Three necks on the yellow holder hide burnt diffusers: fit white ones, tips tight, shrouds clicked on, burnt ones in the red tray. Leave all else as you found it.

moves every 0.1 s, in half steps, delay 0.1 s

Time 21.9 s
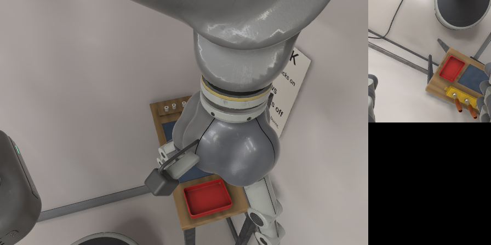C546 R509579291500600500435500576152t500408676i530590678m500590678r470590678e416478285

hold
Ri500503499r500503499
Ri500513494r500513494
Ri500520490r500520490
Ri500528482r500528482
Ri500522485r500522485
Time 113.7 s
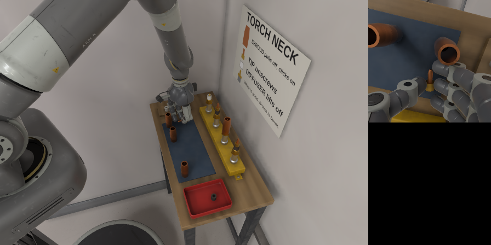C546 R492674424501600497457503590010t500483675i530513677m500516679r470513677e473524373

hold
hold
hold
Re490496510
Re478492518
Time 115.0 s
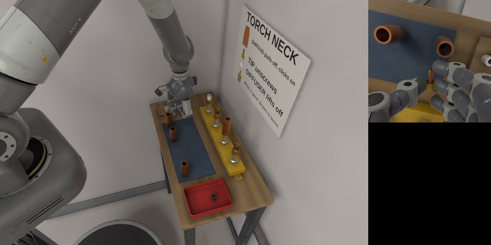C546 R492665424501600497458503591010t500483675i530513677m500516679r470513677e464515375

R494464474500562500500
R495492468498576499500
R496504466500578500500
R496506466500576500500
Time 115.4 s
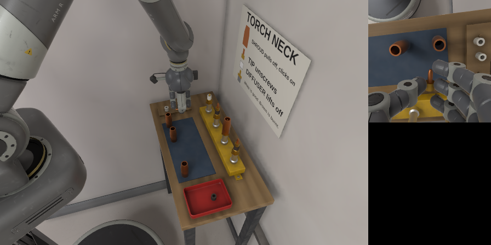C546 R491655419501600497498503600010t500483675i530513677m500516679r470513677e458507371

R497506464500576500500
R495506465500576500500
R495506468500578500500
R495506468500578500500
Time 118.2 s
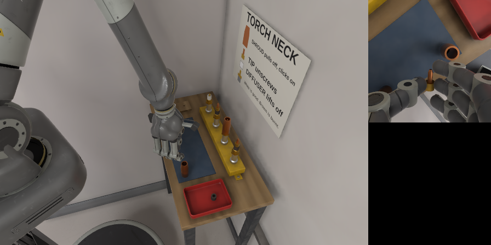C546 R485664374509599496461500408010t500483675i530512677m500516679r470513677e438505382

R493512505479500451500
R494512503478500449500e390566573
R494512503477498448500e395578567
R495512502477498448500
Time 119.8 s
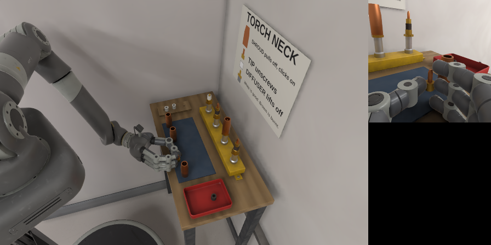C546 R484676374592506461461498408010t500483675i530512677m500516678r470511676e382581410

hold
R505502503500500500500
hold
hold
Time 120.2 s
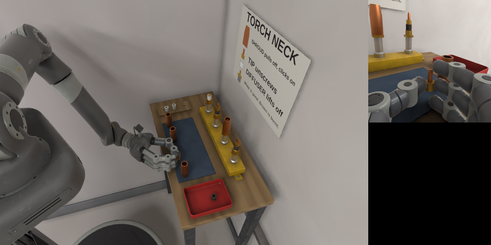C546 R484676375592505461461496408010t500483675i530512677m500516678r470511676e382582409

R501504498
hold
R503502499
hold
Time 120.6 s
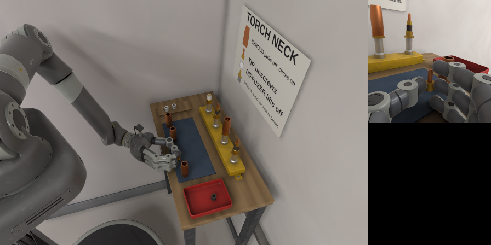C546 R484676375592504461461497408010t500483675i530512677m500516678r470511677e382582409

R501500498
R500494500503498499500
R502484501505498498500
R503468499505500498500t500502499m500496499
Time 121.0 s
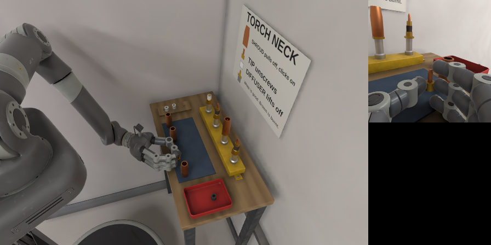C546 R484675375592505461461498408010t500483675i530512677m500516678r470512677e381582409

R500450500m500497499
R500440500505500507500
R502436501509500521500e499386497
R503444499514502533500m500496499e514364492
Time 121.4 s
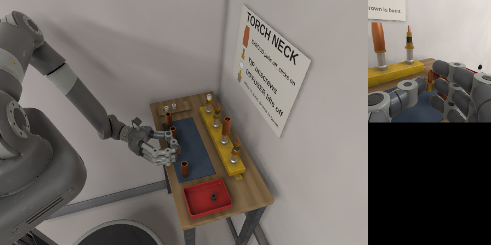C546 R484665375592508462462501408010t500483675i530512677m500517679r470512677e379570409

R501460498517502539500e536354486
R502470497518500545500t500503499
R504476498519500548500m500495498
R504478498521500549500t500504499
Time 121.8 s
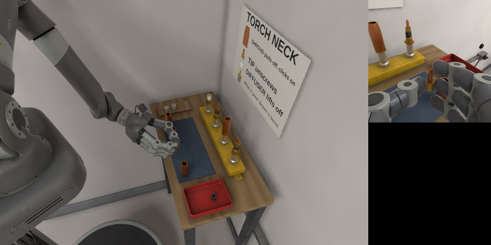C546 R484656375585539464461500408010t500483675i530512677m500517679r470512677e386539406

R504480498521500549500
R504482498521500549500
R505484498518500545500i500499500
R505488498516500541500
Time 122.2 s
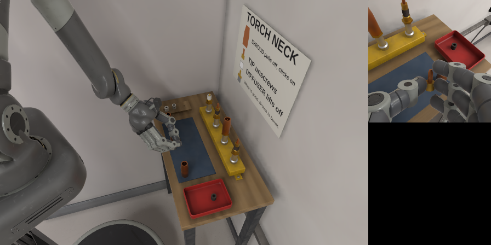C546 R484653375564572473461500408010t500484675i530512677m500517679r470512677e405511393

R505490498514500536500
R505492498512500527500
R504494500509498521500
R503496502508498518500
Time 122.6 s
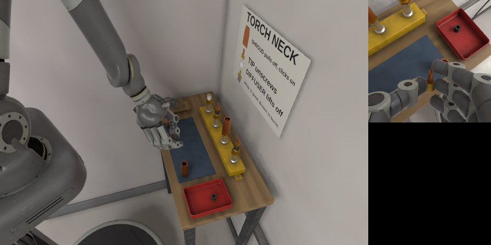C546 R485651374543588482461500408010t500484675i530512677m500517679r470512677e424496378

R503496502508500518500
R504496500508500518500
R505496498508498518500
R503498499508498518500
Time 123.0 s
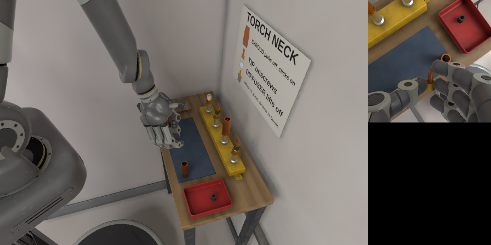C546 R485650375531594488462500407010t500484675i530512677m500517679r470512677e437491366

R503498502508498518500
R504498500506496517500
R504498500506496517500
R505500503507496520500
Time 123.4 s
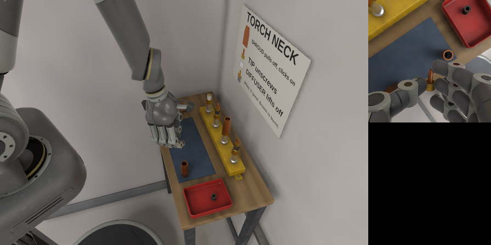C546 R486649375519598493465500406010t500484675i530512677m500517679r470512677e449489353

R507500504507494520500
R508500507507492520500
R511504513507484516500
R516512521505476512500
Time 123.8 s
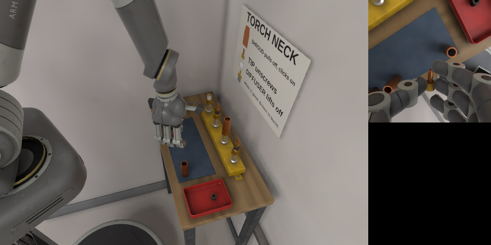C546 R487649376505600498469500405010t500484675i530512677m500517679r470512677e460491340

R521516528503470506500e554534473
R522518531502466504500e552536477
R523516529502466501500e544534488
R523516529503468499500
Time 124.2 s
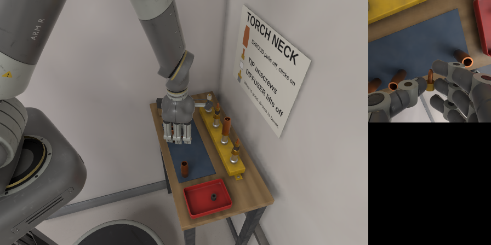C546 R491652382499600501491501400010t500484675i530512677m500517679r470512677e472498334

R522516531503468499500
R520518530503466499500
R521518528503466499500
R521520528501468498500
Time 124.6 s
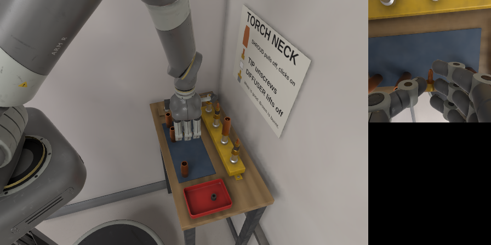C546 R496655389499600503517503401010t500484675i530512677m500517679r470512677e479505333

R521532528501470498500
R519546527502472501500
R512558519502482501500
R505564507501492498500
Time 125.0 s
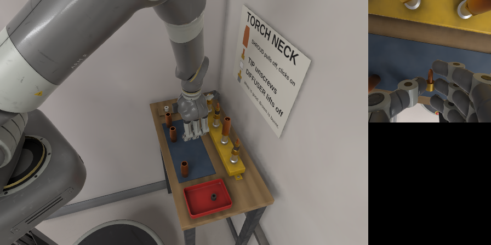C546 R501663395498600503539503408010t500484675i530512677m500517679r470512677e487515335

R500560500
R498550499
R498536499
R500524500
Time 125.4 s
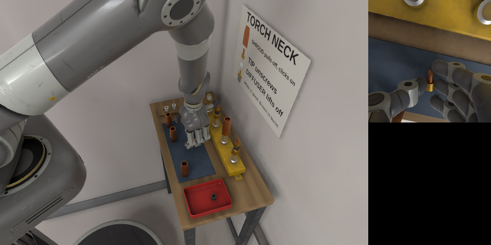C546 R501675396498600503543503410010t500484675i530512677m500517679r470512677e492524340

R500512500
hold
hold
R500500500500498500500t500503499
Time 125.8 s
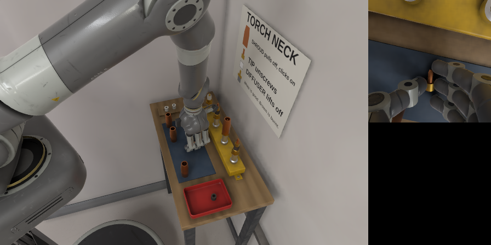C546 R501679396499600503543504410010t500484675i530512677m500517679r470512677e492526342

Rt500501500m500498500
Rt500499500m500501500
Rt500498500i500502500m500502500r500502500
Rt500497500i500504500m500503500r500504500
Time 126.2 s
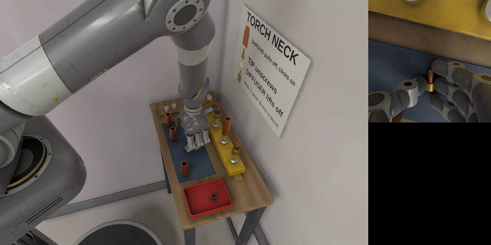C546 R501679396499600503543504410011t500483676i530512677m500517679r470512677e492526342

Rt500496500i500505500m500504500r500505500
Rt500494500i500508500m500505499r500508500
R500496500500502500500i500507500
R500480500t500496500i500506501r500505501
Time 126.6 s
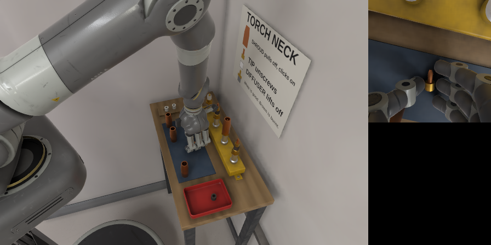C546 R501679396499600503543504410018t500480676i530516677m500521679r470517677e492526342

R500464500m500501500r500503501
R498462499497500498500
R497472501494500499500t500499500m500499500
R499486502
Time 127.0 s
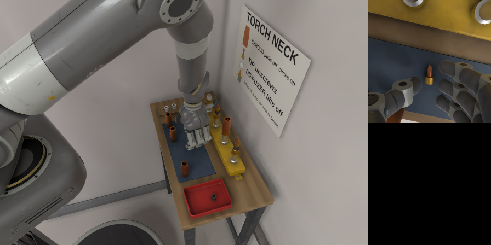C546 R501673396499600502543502410024t500476676i530522678m500523678r470522678e490522340

hold
hold
hold
Ri500501500m500501500r500501500
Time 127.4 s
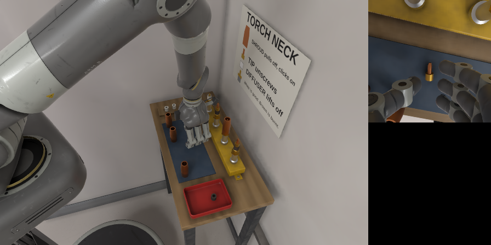C546 R501671396499600501543501410024t500475676i530522678m500522678r470522678e489521341

Rt500490504i500515504m500510503r500515504
Rt500468507i500547505m500532506r500547505
Rt500446504i500578494m500551504r500577494
Rt500441497i500584478m500553498r500584478
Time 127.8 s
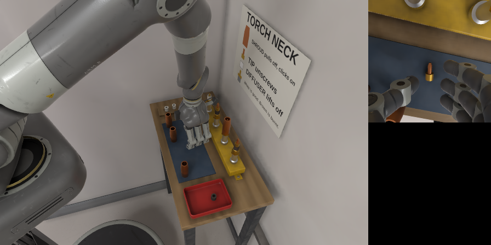C546 R501671396499600501543501410042t500467679i530537682m500532681r470537682e489521341

Rt500458494i500560474m500541494r500560474
hold
Rt500488496i500512490r500512490
hold
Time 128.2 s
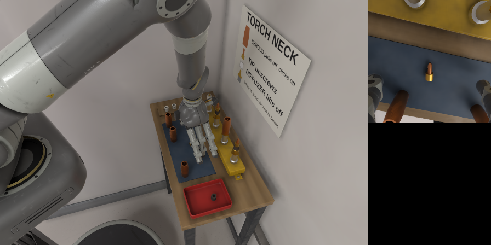C546 R501671396499600500543501410151t500413678i530619661m500587679r470619661e489521341

Rt500501499m500497500
R500498500t500511500m500488500
hold
R500498500t500510499m500490499
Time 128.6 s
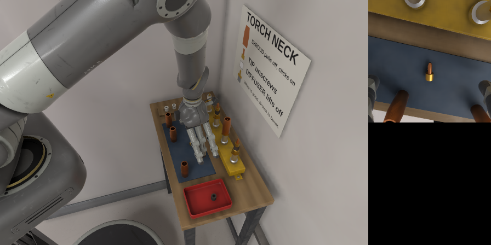C546 R501671396499600500543501410152t500410677i530624657m500588679r470624657e489521340

R500498500t500508499m500490499
R500498500502498501500t500507499m500489499
R500496500t500506500m500488500
R501496498503500499500t500507500m500488500
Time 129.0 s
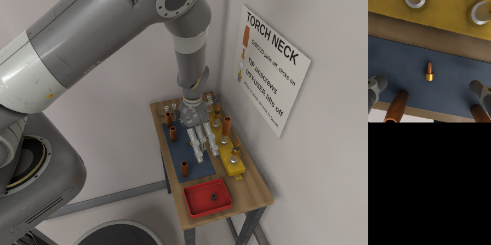C546 R501671396499600501543501410124t500424676i530624657m500571678r470624657e490521340

R500498500503500499500t500507500m500487501
R500500500502500501500t500508499m500488500
Rt500508499m500488500
R501502498502500501500t500509500m500488500
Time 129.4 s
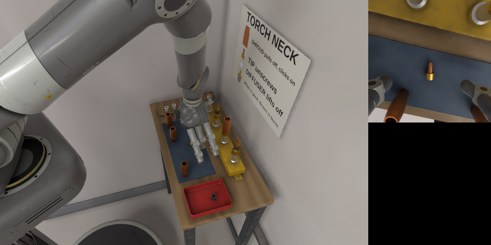C546 R501670396499600502543503410105t500430676i530624657m500558678r470624657e490520339

Rt500509500m500488500
R500504500t500510500m500488500
R500504500t500510500m500488500
R500504500t500510500m500488500
